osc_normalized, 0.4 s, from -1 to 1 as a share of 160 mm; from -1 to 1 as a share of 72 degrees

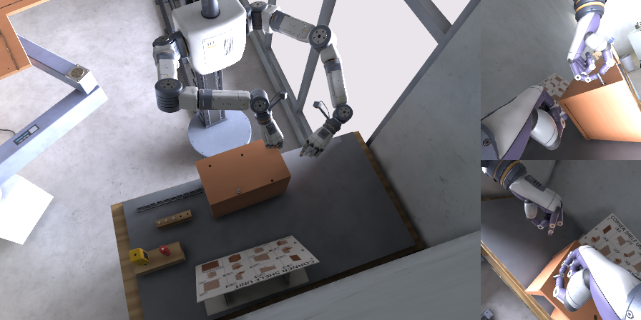R 621 -6 237, -10 2 -99, 99 11 -9, 0, tips 17 35 106, 18 57 108, 7 44 70, -10 41 61, -21 40 56. L 719 80 221, 12 -55 -83, -33 77 -55, 0, tips 21 -44 80, 18 -48 125, 6 -44 74, -10 -40 66, -22 -38 59. Base. Camera 1126 -419 1412, -38 20 -90, 46 89 0

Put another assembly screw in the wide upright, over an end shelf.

[0.000, 0.000, 0.000, 0.000, 0.000, 0.000, 0.83, 0.000, -0.027, 0.001, -0.007, 0.032, 0.001, 0.000, 0.000, 0.006, 0.001, -0.001, 0.008, 0.000, 0.000, 0.000, 0.000, 0.000, 0.000, 0.000, 0.000, 0.000, 1.00, 0.000, 0.000, 0.000, 0.000, 0.000, 0.000, 0.000, 0.000, 0.000, 0.000, 0.000, 0.000, 0.000, 0.000, 0.000, 0.000, 0.000, 0.000]
